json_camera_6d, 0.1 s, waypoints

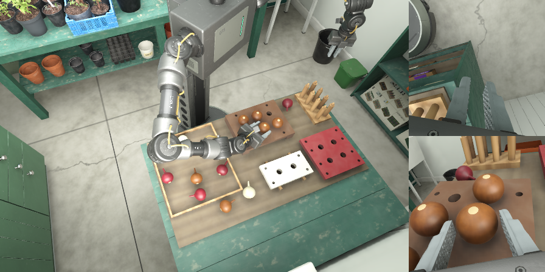R 272 -36 1140, 70 -37 61, 66 65 -37, 58. L 655 -419 1252, 0 48 88, 99 12 -7, 19. Base. Camera 1068, 0 -48 -88
{"right": {"position": [0.272, -0.036, 1.140], "rotation": [0.257, -0.661, -0.705, 0.664, 0.651, -0.368], "gripper": 0.058}, "left": {"position": [0.655, -0.419, 1.252], "rotation": [0.140, -0.868, 0.476, 0.990, 0.123, -0.068], "gripper": 0.019}, "base": [0.000, 0.000, 0.000]}

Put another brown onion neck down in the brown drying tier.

{"right": {"position": [0.244, -0.024, 1.110], "rotation": [0.255, -0.661, -0.706, 0.665, 0.650, -0.368], "gripper": 0.058}, "left": {"position": [0.655, -0.419, 1.252], "rotation": [0.142, -0.866, 0.478, 0.990, 0.121, -0.075], "gripper": 0.019}, "base": [0.000, 0.000, 0.001]}
